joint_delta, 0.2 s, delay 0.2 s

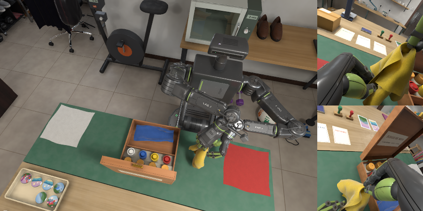R joints 126 4 -100 80 91 -105 111, 490 -4 987, 1 0 -100, 74 -68 1, 0, tips 14 45 124, 21 54 127, 3 51 126, -13 47 121, -28 49 109. L joints 83 48 -91 135 18 -62 149, 468 28 868, 33 -80 -49, -93 -38 -1, 0, tips 15 -37 125, 21 -50 126, 4 -50 126, -12 -50 122, -28 -50 110. Torso joints 230. Base. Camera 862 -153 1864, -53 -12 -84, -24 97 1

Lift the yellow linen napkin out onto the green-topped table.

Rt505533482i498477490m502490495r500500500l500500500 Lt504466484i498518492m501511495r500502500l500501500 B500500500
